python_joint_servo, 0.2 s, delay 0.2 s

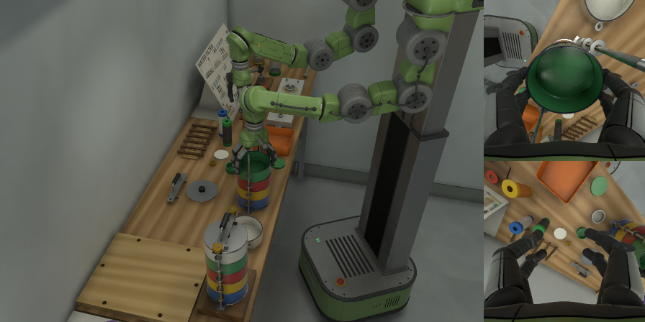R joints -1 -12 71 56 114 155 15, 503 -191 240, 0 0 -100, -18 98 0, 63, tips 18 -40 147, 18 39 147, -18 39 146, -18 -39 147. L joints -15 -3 68 35 137 124 -24, 533 80 171, 0 0 -100, 100 9 0, 107, tips 18 63 147, 18 -61 147, -18 -60 147, -18 62 147. Torso joints 836. Base. Camera 904 1300 1224, -20 -75 -63, -96 27 -1
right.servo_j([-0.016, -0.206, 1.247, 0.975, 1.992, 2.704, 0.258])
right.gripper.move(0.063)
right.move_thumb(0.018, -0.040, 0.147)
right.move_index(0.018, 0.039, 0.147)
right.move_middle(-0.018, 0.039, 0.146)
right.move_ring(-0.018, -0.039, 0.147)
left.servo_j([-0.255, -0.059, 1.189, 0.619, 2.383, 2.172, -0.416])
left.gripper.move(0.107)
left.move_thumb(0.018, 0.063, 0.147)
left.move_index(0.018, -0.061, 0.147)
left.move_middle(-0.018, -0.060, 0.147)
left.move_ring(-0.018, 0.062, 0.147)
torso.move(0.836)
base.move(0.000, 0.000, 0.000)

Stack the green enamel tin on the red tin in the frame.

right.servo_j([-0.140, -0.414, 1.151, 1.143, 2.227, 2.407, 0.248])
right.gripper.move(0.072)
right.move_thumb(0.018, -0.043, 0.147)
right.move_index(0.018, 0.044, 0.147)
right.move_middle(-0.018, 0.043, 0.146)
right.move_ring(-0.018, -0.043, 0.147)
left.servo_j([-0.254, -0.071, 1.302, 0.553, 2.349, 2.228, -0.450])
left.gripper.move(0.115)
left.move_thumb(0.018, 0.067, 0.147)
left.move_index(0.018, -0.066, 0.147)
left.move_middle(-0.018, -0.065, 0.147)
left.move_ring(-0.018, 0.067, 0.147)
torso.move(0.834)
